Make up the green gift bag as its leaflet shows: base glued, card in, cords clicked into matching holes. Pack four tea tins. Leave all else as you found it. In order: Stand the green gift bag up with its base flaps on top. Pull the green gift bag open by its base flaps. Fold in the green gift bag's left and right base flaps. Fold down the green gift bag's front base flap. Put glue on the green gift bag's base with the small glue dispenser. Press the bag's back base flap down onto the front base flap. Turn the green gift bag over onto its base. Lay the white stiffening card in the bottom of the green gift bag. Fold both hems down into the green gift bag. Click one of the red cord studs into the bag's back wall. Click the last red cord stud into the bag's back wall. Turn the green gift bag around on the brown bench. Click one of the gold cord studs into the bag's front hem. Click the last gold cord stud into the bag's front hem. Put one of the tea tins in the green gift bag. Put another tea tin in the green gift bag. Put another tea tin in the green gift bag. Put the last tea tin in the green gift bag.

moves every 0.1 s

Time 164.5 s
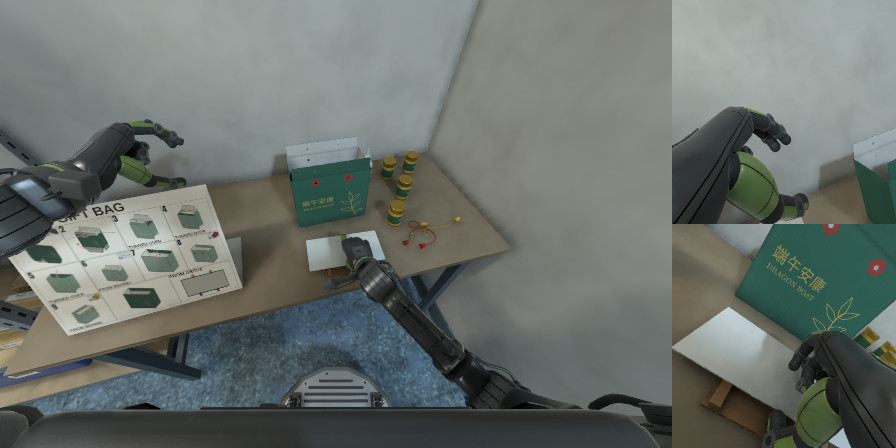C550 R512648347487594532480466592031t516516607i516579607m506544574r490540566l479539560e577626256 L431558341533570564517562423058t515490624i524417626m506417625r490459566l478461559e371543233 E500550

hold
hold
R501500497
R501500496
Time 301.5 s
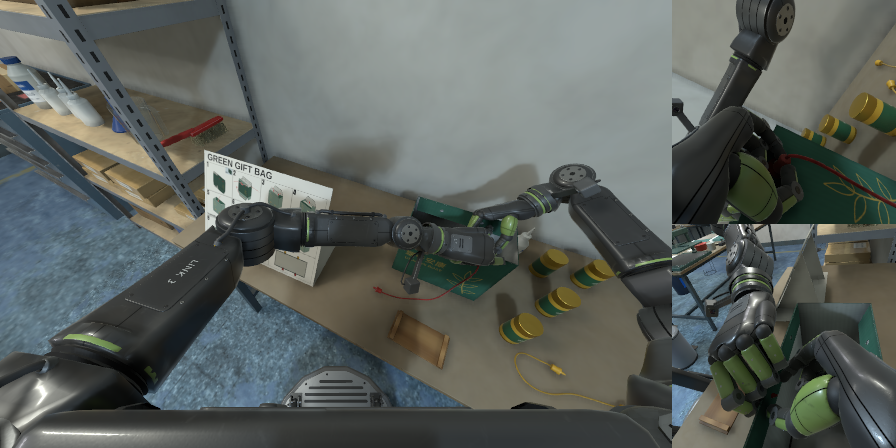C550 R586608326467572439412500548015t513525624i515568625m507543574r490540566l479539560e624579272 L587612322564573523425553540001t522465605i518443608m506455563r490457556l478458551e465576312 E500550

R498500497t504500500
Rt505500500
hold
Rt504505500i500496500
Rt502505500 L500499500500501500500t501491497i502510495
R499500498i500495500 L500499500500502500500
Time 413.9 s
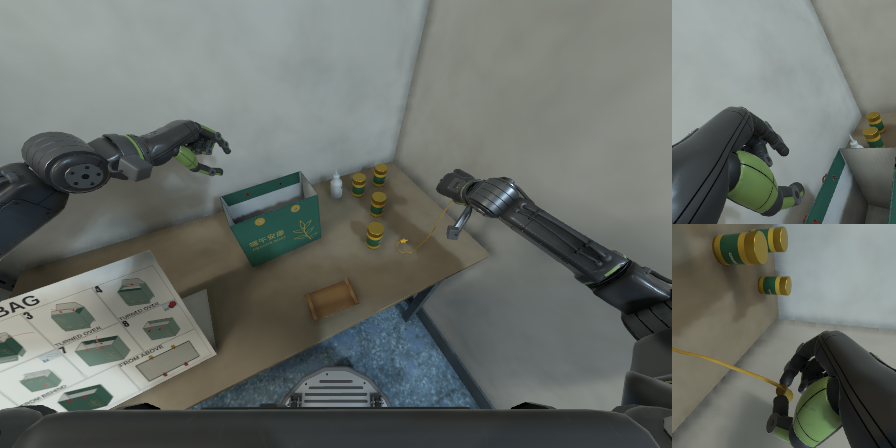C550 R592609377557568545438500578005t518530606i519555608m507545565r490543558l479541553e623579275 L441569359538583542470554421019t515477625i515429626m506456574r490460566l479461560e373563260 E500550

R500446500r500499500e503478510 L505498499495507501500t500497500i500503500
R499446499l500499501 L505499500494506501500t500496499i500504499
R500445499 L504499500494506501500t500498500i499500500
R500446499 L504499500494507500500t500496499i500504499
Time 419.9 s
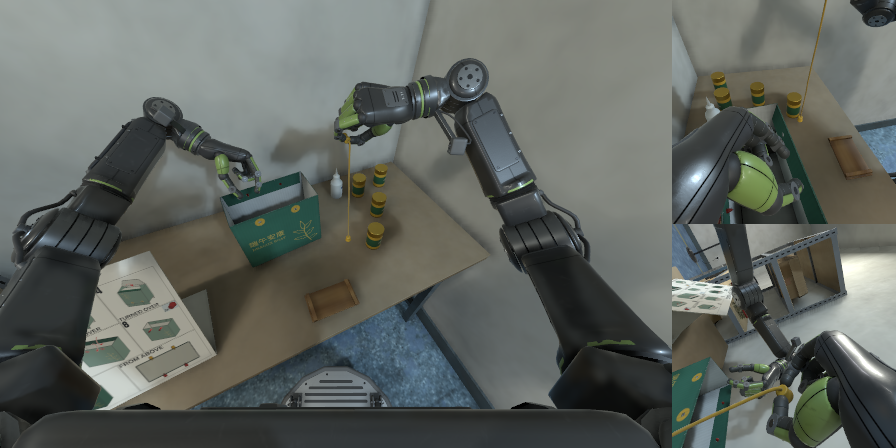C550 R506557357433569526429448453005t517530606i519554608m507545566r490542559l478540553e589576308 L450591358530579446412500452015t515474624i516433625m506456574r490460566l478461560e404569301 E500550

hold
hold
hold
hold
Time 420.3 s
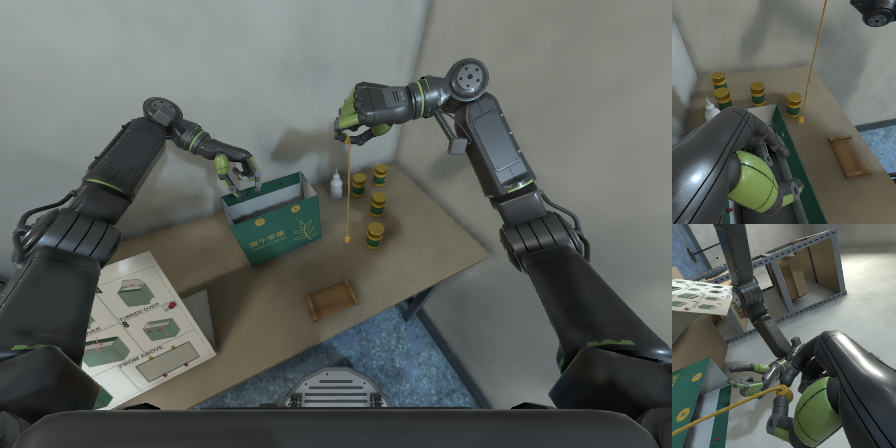C550 R506557357433569526429448453005t517530606i519554608m507545566r490542559l478540553e589576308 L450591358530579446412500452015t515474624i516433625m506456574r490460566l478461560e404569301 E500550

hold
hold
hold
hold
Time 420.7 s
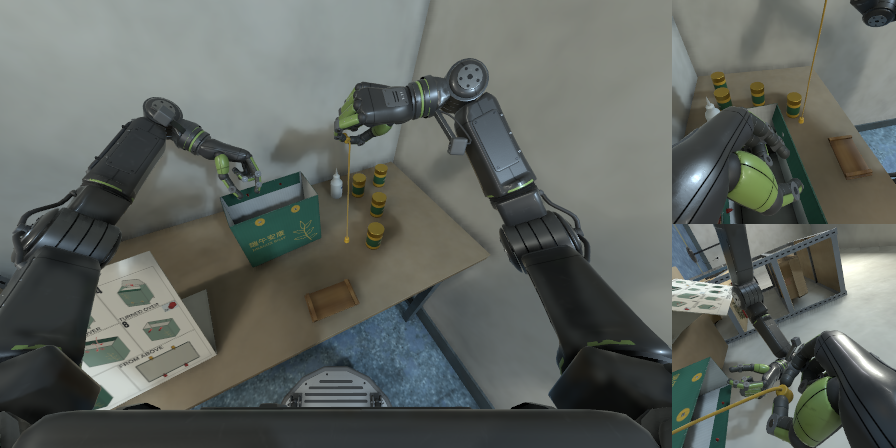C550 R506557357433569526429448453005t517530606i519554608m507545566r490542559l478540553e589576308 L450591358530579446412500452015t515474624i516433625m506456574r490460566l478461560e404569301 E500550

hold
hold
hold
hold
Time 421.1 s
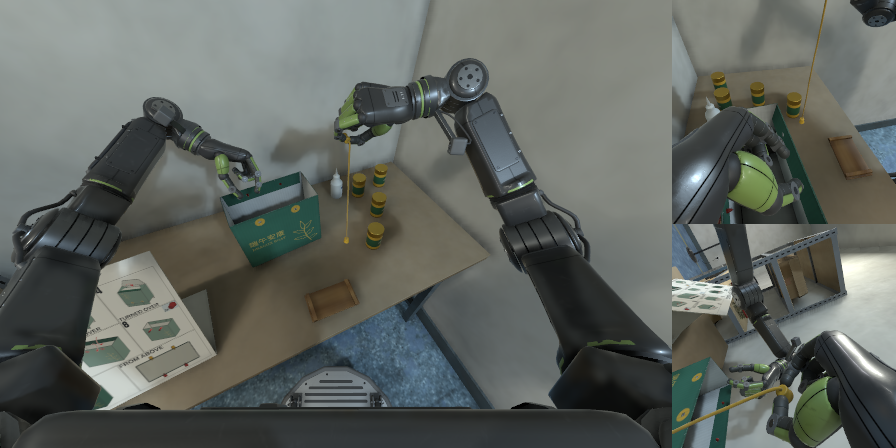C550 R506557357433569526429448453005t517530606i519554608m507545566r490542559l478540553e589576308 L450591358530579446412500452015t515474624i516433625m506456574r490460566l478461560e404569301 E500550

hold
hold
hold
Ri500497499 Le498491502
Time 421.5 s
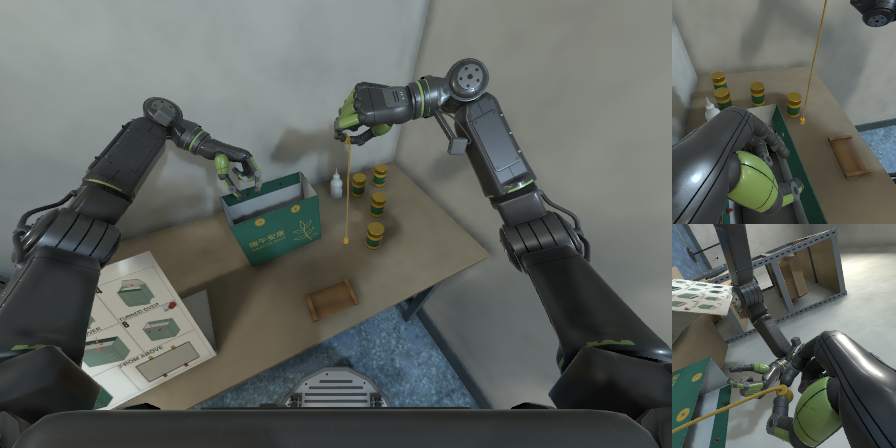C550 R506557357433569526429448453005t517530606i519554608m507545566r490542559l478540553e589576307 L450591358530579446412500452015t515474624i516433625m506456574r490460566l478461560e404569301 E500550

Le495485501
Le495483501
Le497485502
L500498499500500500500e499486502
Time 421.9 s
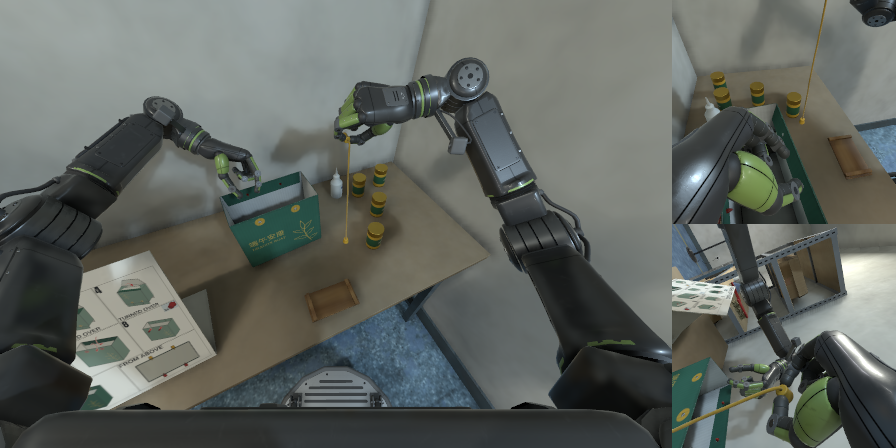C550 R506556357433569526429448453005t517530606i519555608m507545566r490542559l478540553e589576308 L450590358530579446412500452015t515474624i516433625m506456574r490460566l478461560e401562301 E500550

Re502498500 Le500486502
Le500487502
Le500486501
L501499498
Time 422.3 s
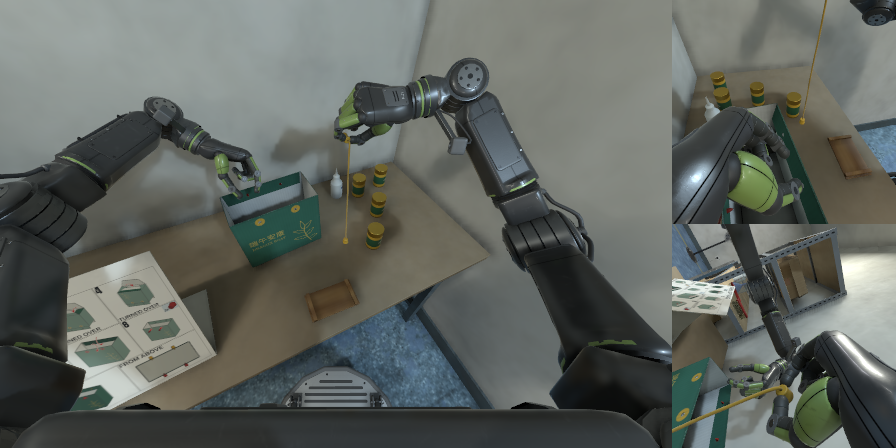C550 R506557357432569526429448453005t517530606i519555608m507545566r490542559l478540553e589576307 L449591358530579446412500452015t515474624i516433625m506456574r490460566l478461560e400556301 E500550

Le502494503
hold
hold
hold
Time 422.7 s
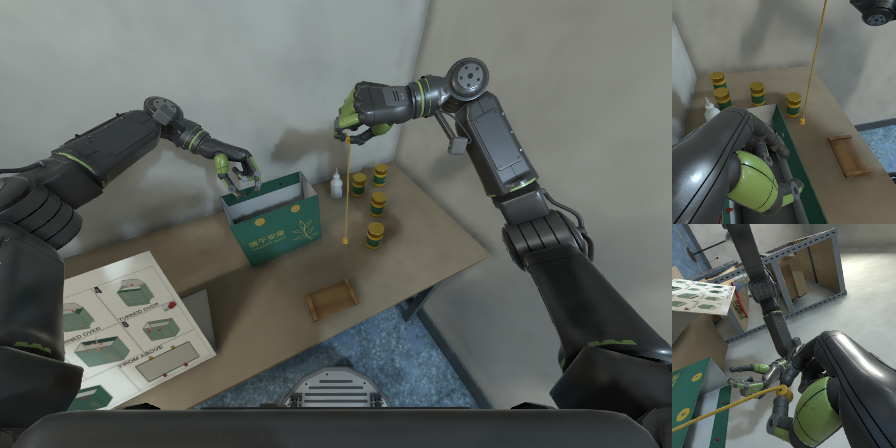C550 R506556357433569526429448453005t517530606i519555608m507545566r490542559l478540553e589576307 L450590358530579446412500452015t515474624i516433625m506456574r490460566l478461560e400554301 E500550

hold
R501515498 L501502498
R502532498500500501500 L501506498
R500537498499500501500 L501507498
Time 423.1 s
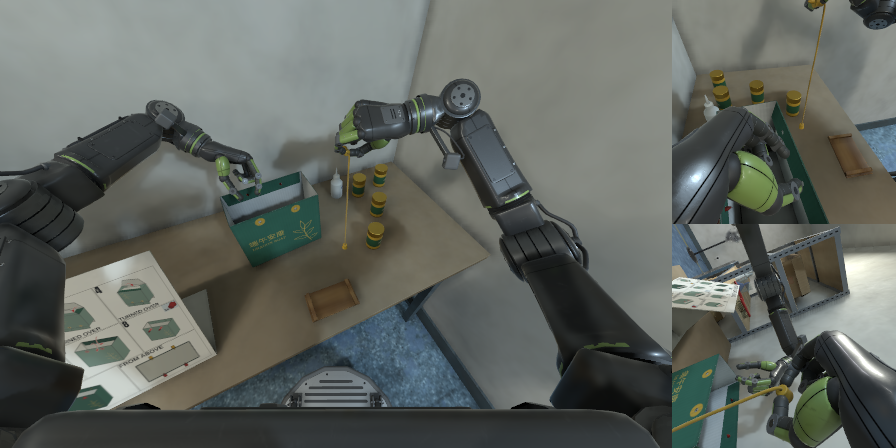C550 R507566357432569525429447453005t517530606i519555608m507545566r490542559l478540553e590580305 L450593357530578446412500452015t515474624i516433625m506456574r490460566l478461560e400555301 E500550

R496535496 L501507498
R485531490 L501507497
R475527485 L501507497
R469523484e490515496 L501506497
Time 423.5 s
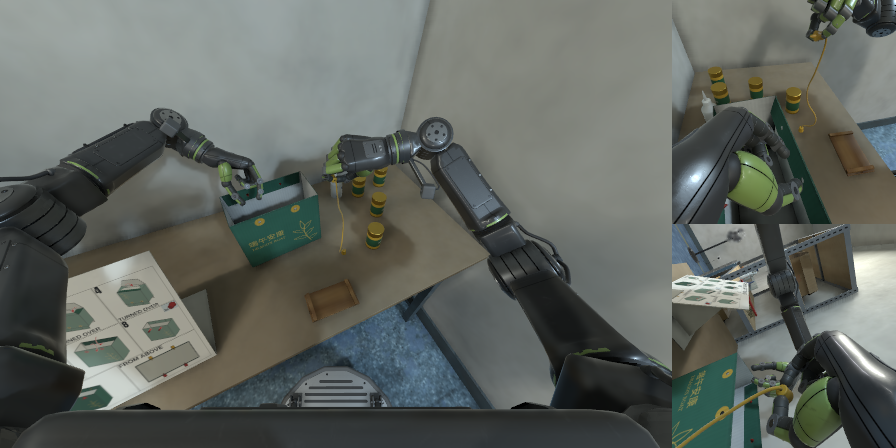C550 R498579353432569525429447454005t517530606i519555608m507545566r490542559l478540553e588589302 L450596357530579446412500452015t515474624i516433625m506456574r490460566l478461560e400557300 E500550

R468521484e489513497 L501506498
R467522483e486514496 L501507498
R468522483e485514496 L501507498
R469521483e484513496 L501507498
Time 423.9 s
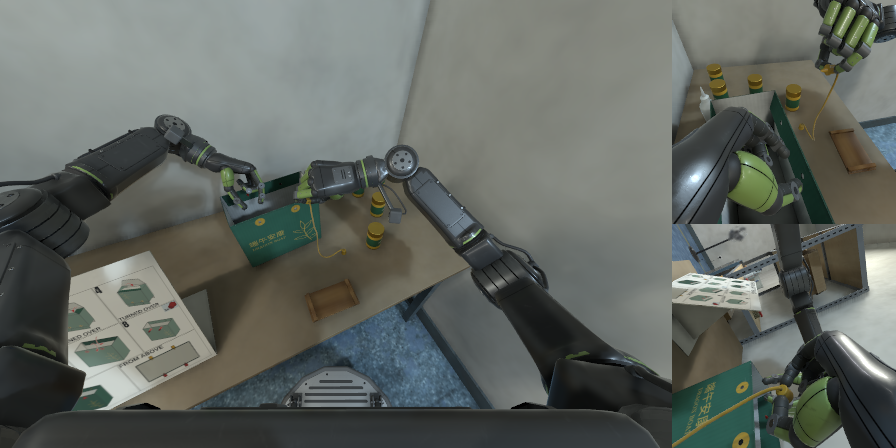C550 R484589346432569525429447454005t517530606i519555608m507545566r490542559l478540553e583595300 L450600357530578446412500452015t515474624i516433625m506456574r490460566l478461560e400558300 E500550

R469522483e483513496 L501507498
R468521483e482513496 L502507498501501500500
R467521483e481513496 L502507497
R468522484e480512495 L502507497
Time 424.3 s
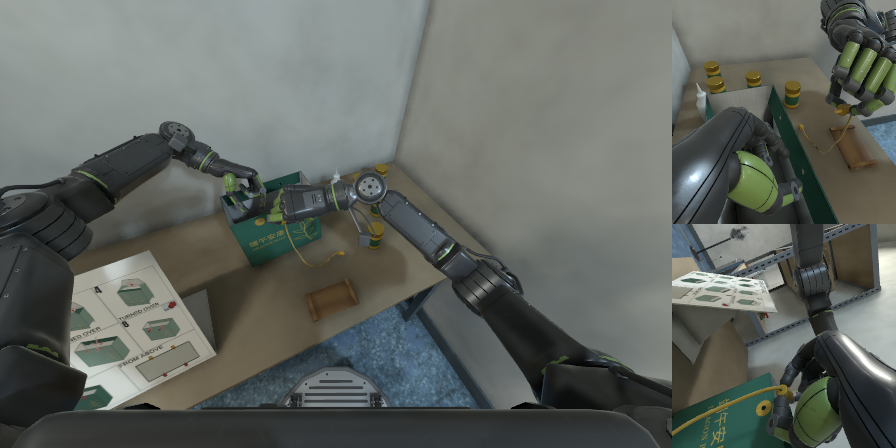C550 R469600339432569525429447454005t517530606i519555608m507545566r490542559l478540553e575601298 L450603356529579446412500453015t515474624i516433625m506456574r490460566l478461560e400560300 E500550

R470522486e479510495 L501507498
R475519493e480508497 L502507498
R482516502t499501499i501496497e481504500 L502507498
R488514509 L502507498
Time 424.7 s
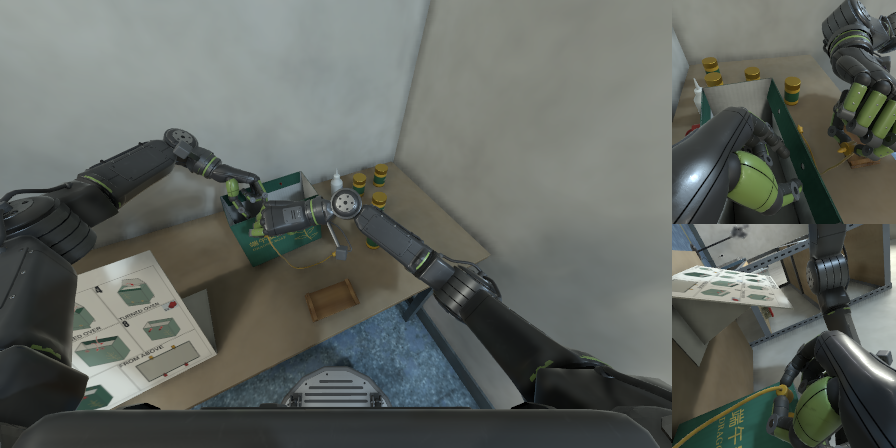C550 R458608338432569525429447454005t517530606i519554608m507545566r490542559l478540553e567604297 L450607356530579446412500453015t515474624i516433625m506456574r490460566l478461560e400561300 E500550

R492510512 L502506498
R496506508
L501500498
hold
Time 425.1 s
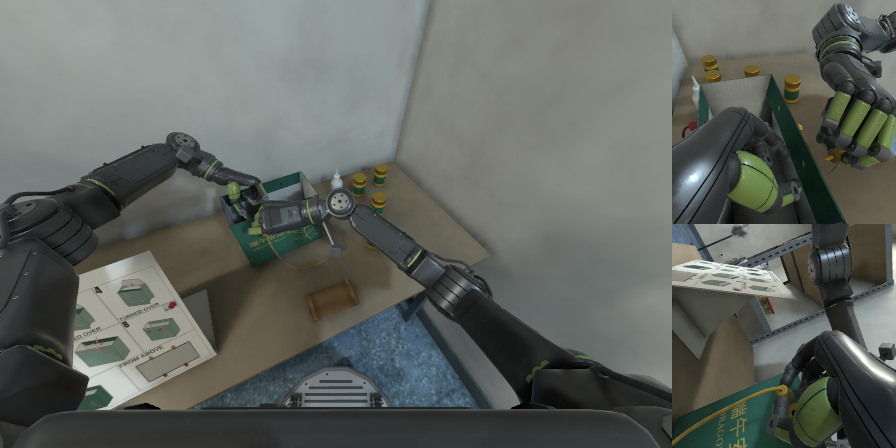C550 R457611341432569525429447454005t517530606i519554608m507545566r490542559l478540553e563604297 L451609356529579446412500453015t515474624i516433625m506456574r490460566l478461560e400562300 E500550

hold
hold
hold
hold
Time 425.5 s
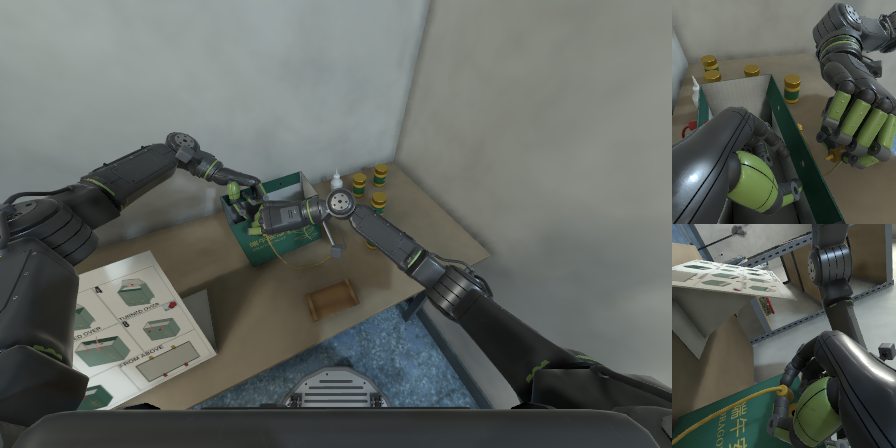C550 R457611341432569525429447454005t517530606i519554608m507545566r490542559l478540553e563604297 L451609356529579446412500452015t515474624i516433625m506456574r490460566l478461560e400562300 E500550

hold
R501498499
hold
hold
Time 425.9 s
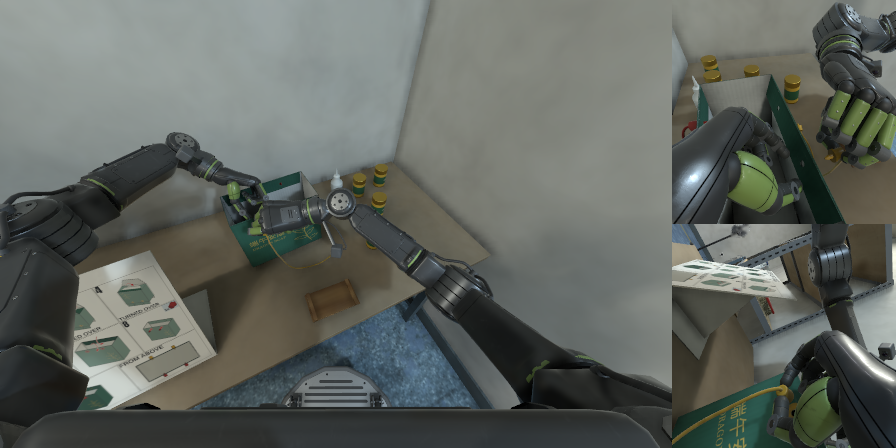C550 R457611341432569525429447454005t517530606i519554608m507545566r490542559l478540553e563604297 L451609356529579446412500452015t515474624i516433625m506456574r490460566l478461560e400562300 E500550

hold
hold
hold
R500499503499500500500 L502499498
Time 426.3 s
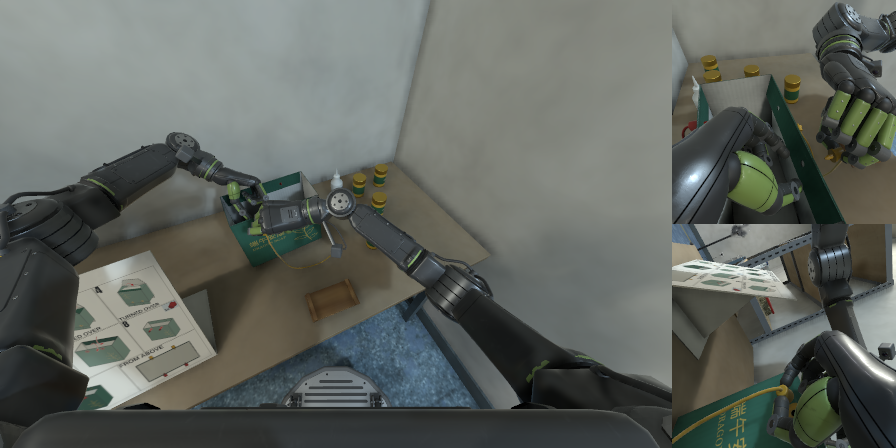C550 R456611342432569525429447454005t517530606i519554608m507545566r490542559l478540553e563604297 L451609356529579446412500452015t515474624i516433625m506456574r490460566l478461560e400562300 E500550

R499498506498499499500 L503499496
R498498507498499499500 L503499495
R498498507498500499500 L502499495
R499498505 L502499495
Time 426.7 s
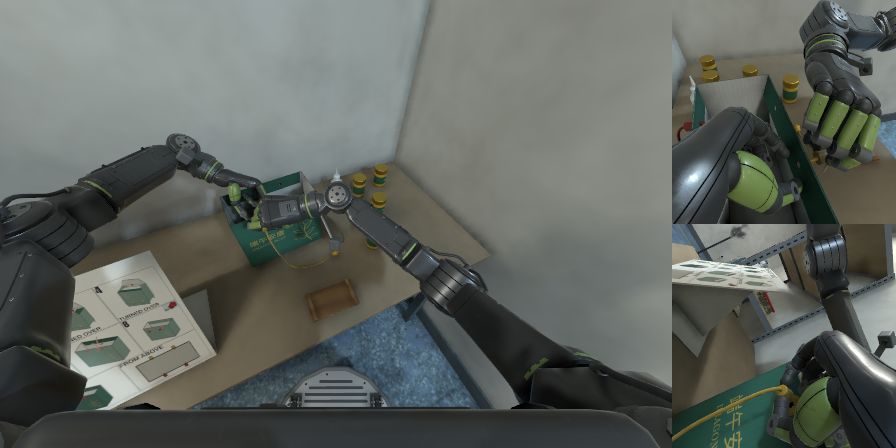C550 R455611345433571522429446455005t517530606i519554608m507545566r490542559l478540553e560602299 L451609354529579446412500452015t515474624i516433625m506456574r490460566l478461560e399562299 E500550

R499498503 L503498495
R499499502
R499498502
R499498503 Li499499501
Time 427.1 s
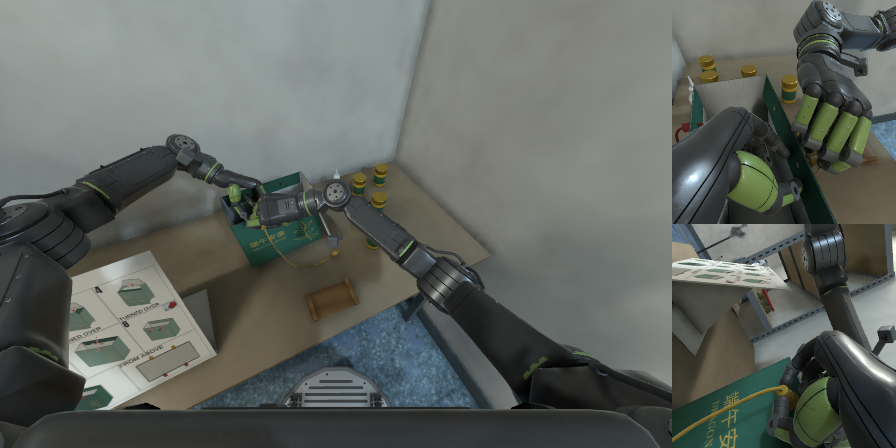C550 R454611347433571522428446455005t517530606i519554608m507545566r490542559l478540553e558601300 L452609354529579446412500452015t515474624i516433625m506456574r490460566l478461560e398562298 E500550

R499499503
R499499503500500500500
R499498503
R499498502
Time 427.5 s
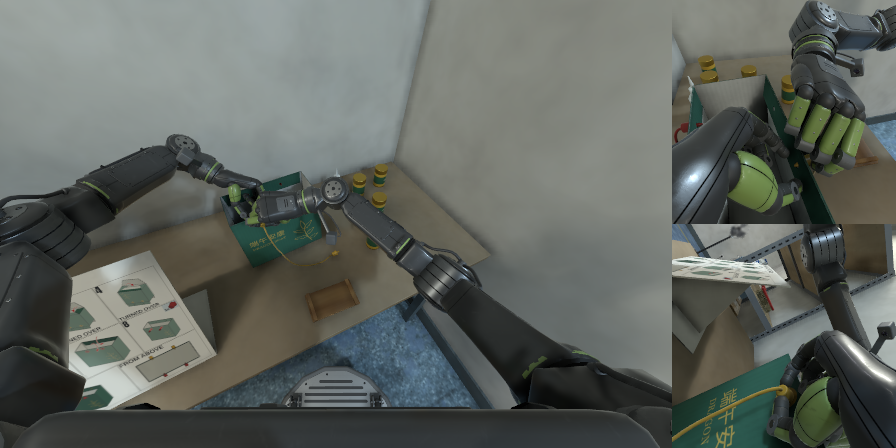C550 R453611348433571522428446455005t517530606i519554608m507545566r490542559l478540553e556600301 L452609354530579446412500452015t515474624i515432626m506456574r490460566l478461560e398562298 E500550

R500499502
Li500501499
R501498500
hold
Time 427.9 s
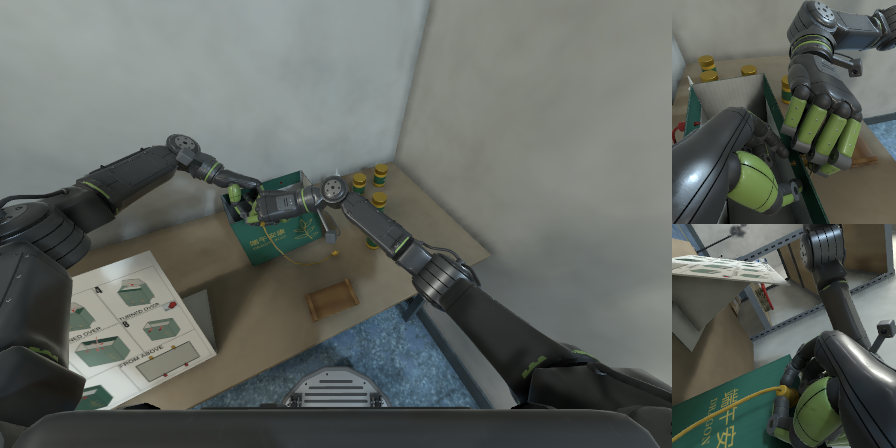C550 R453611349433571522428446455005t517530606i519554607m507545566r490542559l478540553e556600301 L452609354530579446412500452015t515474624i515432625m506456574r490460566l478461560e399562298 E500550

hold
hold
Lt500495499i501504499m500500499r500500499l501499499
Lm500500497r500500497l501499497
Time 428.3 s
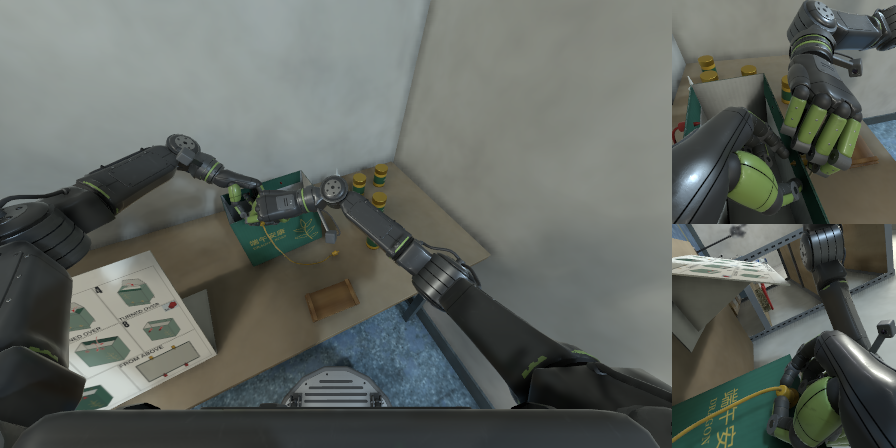C550 R453611349433571522428446455005t517530606i519554607m507545566r490542559l478540553e556600301 L452609354529579446412500452012t515472624i515434625m506456574r490460565l479461559e399562298 E500550

R501498498 L502499498
Rt500502499i500496499 Lt500497500i500503500m500500497r500500497l501500497
L501499498t500504501i499496501m500500502r500500502l500500502
Lt500505501i499495502r500500502l500500502
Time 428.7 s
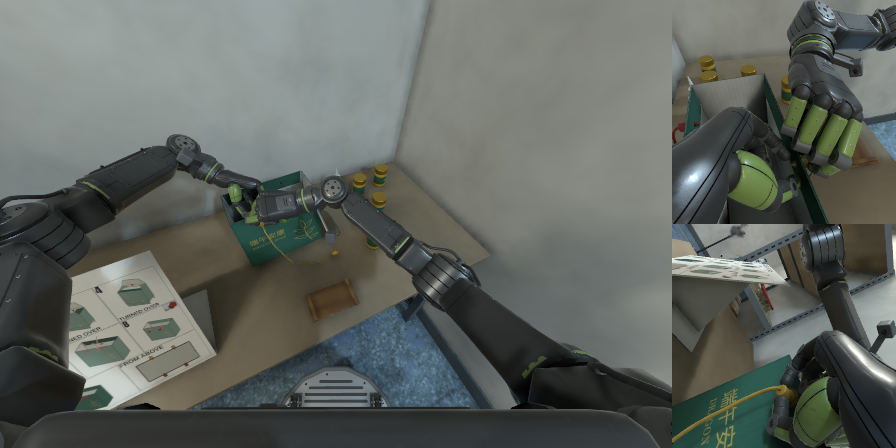C550 R453610349433571522428446455005t517530607i519554608m507545566r490542559l478540553e556600301 L452609353529579446412500452010t515471624i515435625m506456572r490460564l479461558e398562298 E500550

Li499494502m500500502
Li499496501m500500502r500500502l500500501
Lm500500501
Lr500500501
hold
Rt500503498i501495497 Li500501499
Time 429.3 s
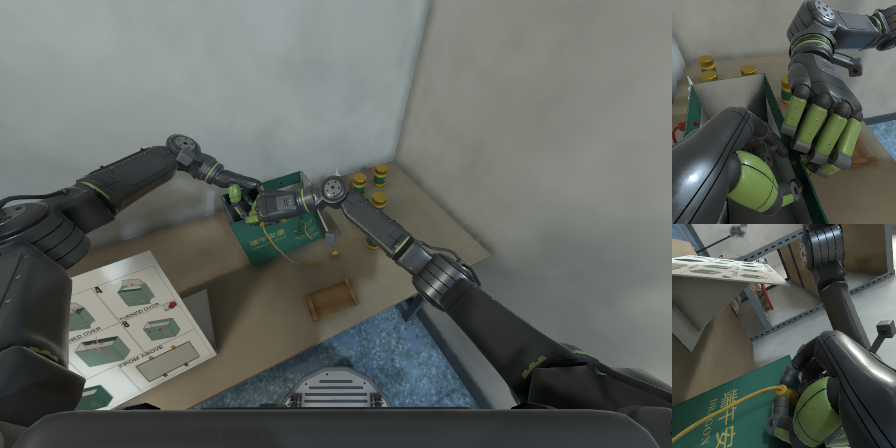C550 R453610349433571522428446455005t517530607i519554608m507545566r490542559l478540553e556600301 L452609353529579446412500452016t515474624i515430626m506456574r490460566l479461559e398562298 E500550

Rr499500499l501501499
R500498499m500500499 Li500502500
R499498500l500501499 L502498497i500501500
Rr500501499
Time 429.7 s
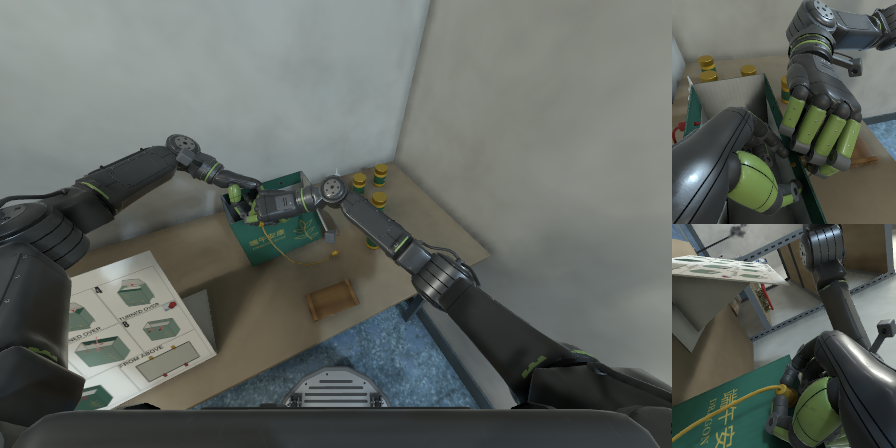C550 R453610349433571522428446455004t518530607i519554608m507545565r490542558l478541552e555599301 L452609353529579446412500452016t514475624i515432625m506456574r490460566l479461559e398562298 E500550

R500498501t499503498i501494497m500500499l500500499 L502499497
Rt499504497i502493496r500501499 L502499497t501500501
Rt499505497i502492495m500500499r500500499 Li501501500
Rt498506497i501491495m500500499r500500499
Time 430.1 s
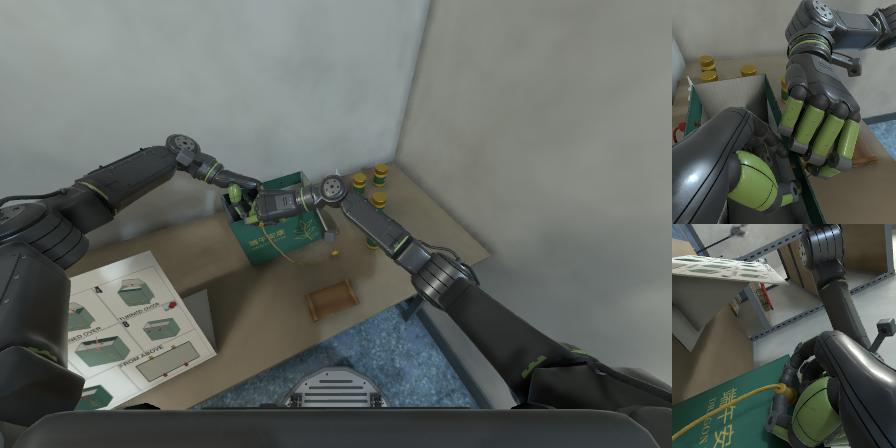C550 R453610349433571522428446455004t519531607i520555608m507545564r490543557l478541552e555599301 L452609353529579446412500452016t514475625i515432625m506456574r490460566l479461559e398562298 E500550

Rt498507496i501490494 L502499497t502499500
Lt503499500
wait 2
R500499501t497506495
R499499502 L503499496t504499499
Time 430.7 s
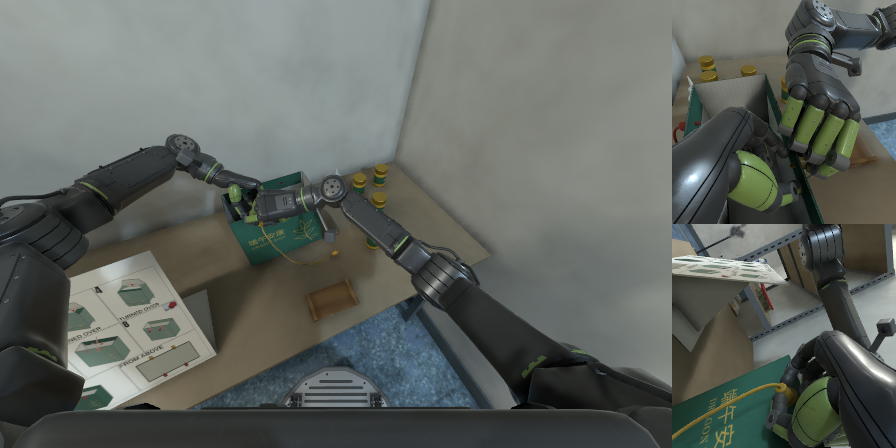C550 R453610349433571522428446455003t520532607i519555608m507545563r490543556l478541551e555599301 L452609353529579446412500452016t513475625i515432625m506456574r490460566l479461559e398562298 E500550

R499499503 L503499495
R499499503 L504499495t505498499
R499499503
Lt506497500
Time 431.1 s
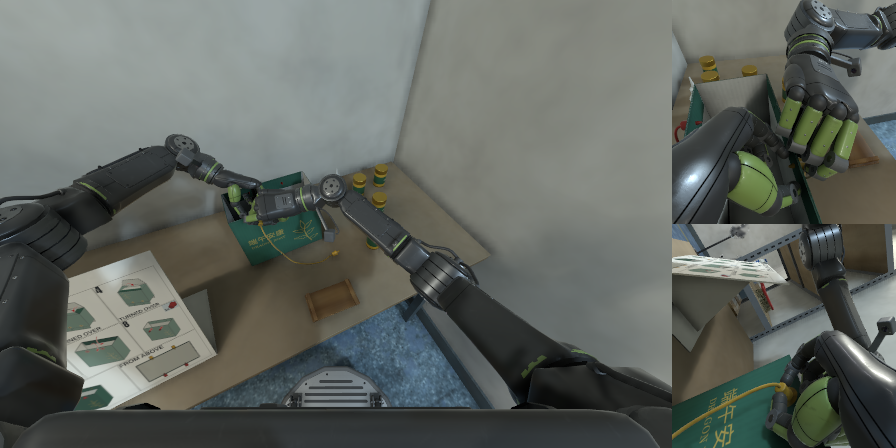C550 R452610350433571521428446455003t520532607i519555608m507545563r490543556l478541551e554599302 L452609353529579447412500452016t513476624i515433625m506456574r490460566l479461559e398562298 E500550

Lt507497500
hold
Rt497505496i502491495
R500499501t499502498i501496498 Lt508496500
